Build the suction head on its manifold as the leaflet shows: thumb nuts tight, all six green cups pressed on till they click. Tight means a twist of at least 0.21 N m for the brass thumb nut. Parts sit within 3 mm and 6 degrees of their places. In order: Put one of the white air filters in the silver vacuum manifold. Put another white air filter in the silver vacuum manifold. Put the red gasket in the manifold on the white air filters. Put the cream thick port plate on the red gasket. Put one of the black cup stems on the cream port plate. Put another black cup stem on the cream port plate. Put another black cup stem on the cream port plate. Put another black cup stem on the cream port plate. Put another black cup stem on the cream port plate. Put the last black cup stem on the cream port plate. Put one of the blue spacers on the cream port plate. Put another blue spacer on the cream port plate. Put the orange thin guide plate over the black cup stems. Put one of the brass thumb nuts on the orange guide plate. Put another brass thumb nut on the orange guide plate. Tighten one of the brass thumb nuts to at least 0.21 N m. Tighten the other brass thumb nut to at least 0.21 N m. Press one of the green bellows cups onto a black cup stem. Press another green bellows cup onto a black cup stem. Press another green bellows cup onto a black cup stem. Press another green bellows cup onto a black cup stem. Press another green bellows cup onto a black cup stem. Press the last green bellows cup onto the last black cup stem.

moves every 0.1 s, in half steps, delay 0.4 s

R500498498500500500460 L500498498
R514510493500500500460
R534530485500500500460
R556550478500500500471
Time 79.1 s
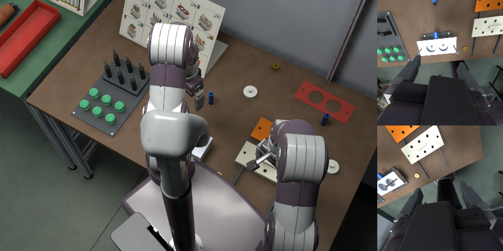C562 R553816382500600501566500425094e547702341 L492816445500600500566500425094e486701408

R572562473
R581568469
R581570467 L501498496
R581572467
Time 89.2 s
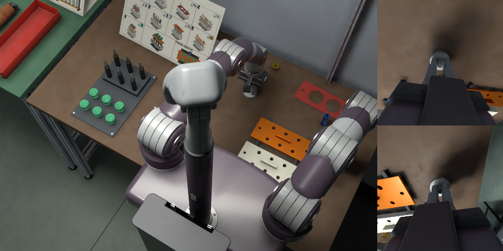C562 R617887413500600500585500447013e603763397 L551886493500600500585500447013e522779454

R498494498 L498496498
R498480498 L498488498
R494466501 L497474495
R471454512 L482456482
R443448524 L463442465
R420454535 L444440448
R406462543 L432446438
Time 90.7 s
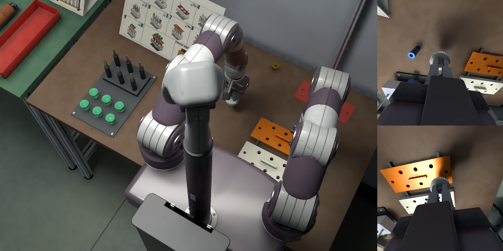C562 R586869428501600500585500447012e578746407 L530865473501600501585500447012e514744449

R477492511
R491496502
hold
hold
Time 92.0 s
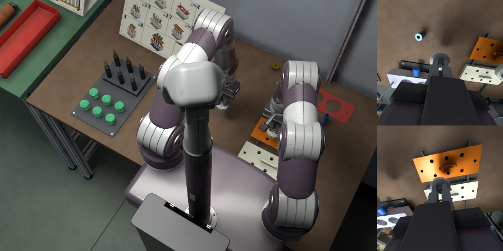C562 R566863438500600500585500447012e562742410 L523860466500600500585500447012e510737447

B483512500
B472520500
B462527501
B455532501
B450535501
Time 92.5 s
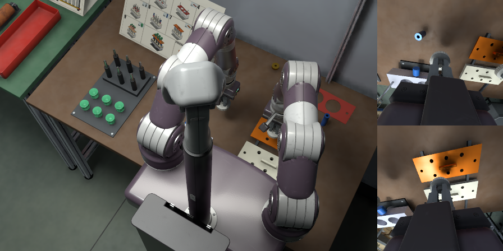C562 R566863438500600500585500447012e561742409 L522860465500600500585500447012e510737446

B450536501
B452534500
B458530500
B466524501
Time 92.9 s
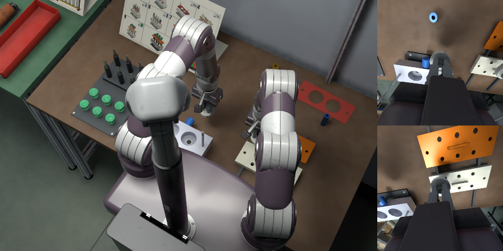C562 R545863429500600500585500447012e538741400 L501860456500600500585500447012e486736437

B476517501
L506500499 B488508500
hold
hold
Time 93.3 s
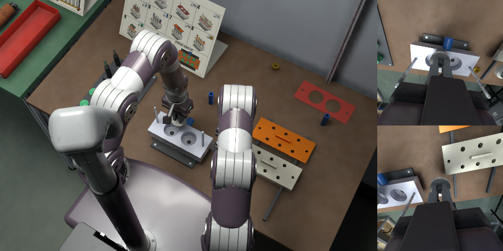C562 R524863422501600500585500447012e521742393 L481860449500600500585500447012e469737430

hold
hold
hold
hold
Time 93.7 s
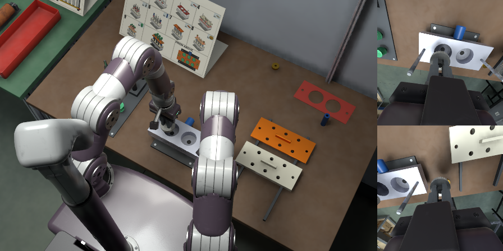C562 R517863418501600500585500447012e514742390 L473860445500600500585500447012e462737427

hold
hold
hold
hold
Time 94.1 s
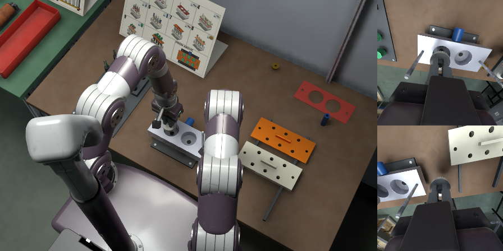C562 R518863419500600500585500447012e514742390 L474860446500600500585500447012e462737427

L502508498
L506516499
L506518499
L504514499
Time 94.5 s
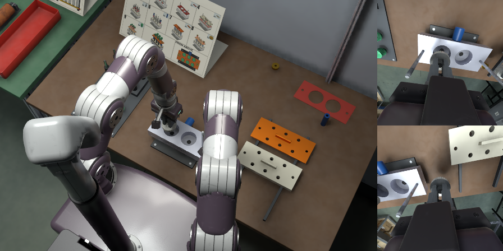C562 R518863419500600500585500447012e514742390 L474860446500600500585500447012e462737427

L502508498
hold
hold
L498498498
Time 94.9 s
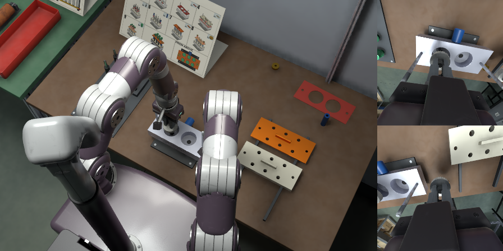C562 R518863419500600500585500447012e514742390 L475863446500600500585500447012e464740428

hold
hold
hold
hold
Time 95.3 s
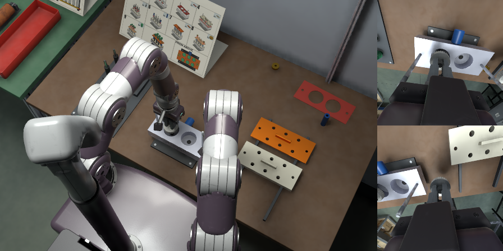C562 R518863419500600500585500447012e514742390 L476864446500600500585500447012e464741428

hold
L501500496
L501506496
L501510496502500498500
L501510496
L500508498
L500508498
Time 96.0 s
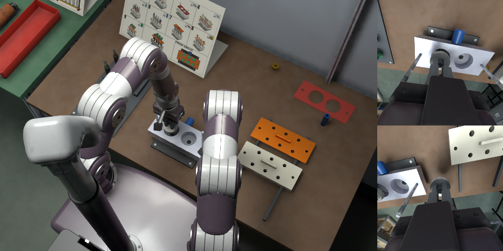C562 R518863419500600500585500447012e514742390 L476864446500600500585500447012e464741428

L500510498
L500510498
L500506498
L498502498
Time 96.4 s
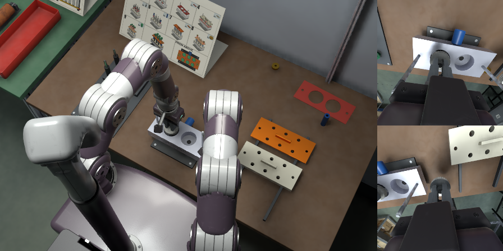C562 R518863419500600500585500447012e514742390 L476867446501600501585500447012e464744429

hold
hold
hold
L500514498
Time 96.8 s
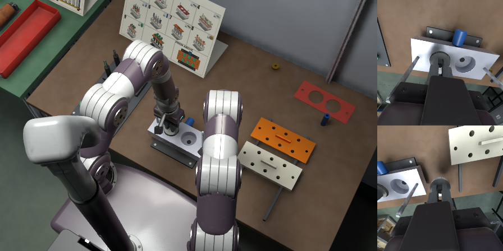C562 R518863419500600500585500447012e514742390 L476869446501600501585500447012e465745429

L500528498
L500528498
L500518498
L500508498
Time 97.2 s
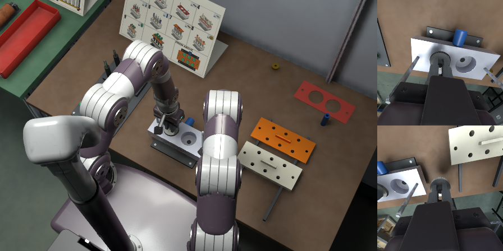C562 R518863419500600500585500447012e514742390 L476870446501600501585500447012e465746430

hold
hold
hold
L498502498500500500515
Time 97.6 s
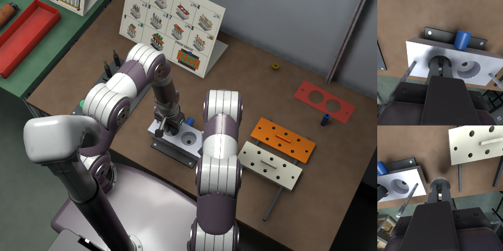C562 R518863419500600500585500447012e514742390 L476875446500600501585500447012e466750431

L498502498500500500513
hold
L500498498
hold
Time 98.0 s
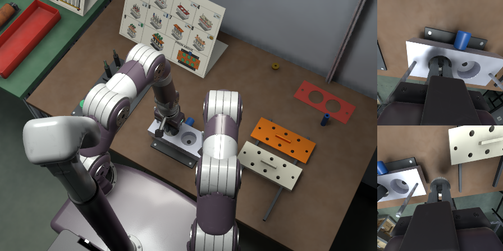C562 R518863419500600500585500447012e514742390 L476875446501600501585500447014e466751431

hold
L501494496
L500480498
R498494500 L498462498
